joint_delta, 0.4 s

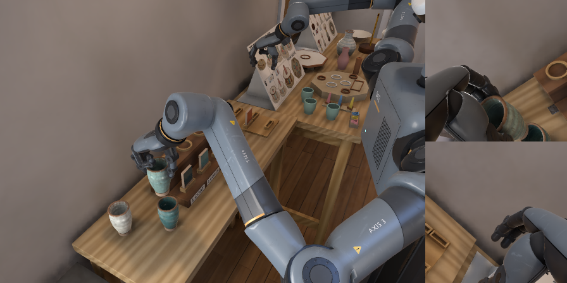R joints 60 135 -66 118 -87 48 -153, 435 -477 217, -1 -16 -99, 95 -31 4, 59, tips 17 9 124, 27 85 125, 6 85 125, -13 41 67. L joints 52 52 -30 108 55 -86 35, 637 169 215, 0 0 -100, -97 26 0, 46, tips 17 -14 124, 26 -77 124, 6 -77 125, -13 -41 57. Torso joints 596. Camera 386 708 723, 17 -78 -60, -98 -20 -2

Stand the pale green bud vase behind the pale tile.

R500501499500501499499501t500500500i500500500m500500500r500500499 L597394432465480472536486t501482498i499507499m500510498r500500500
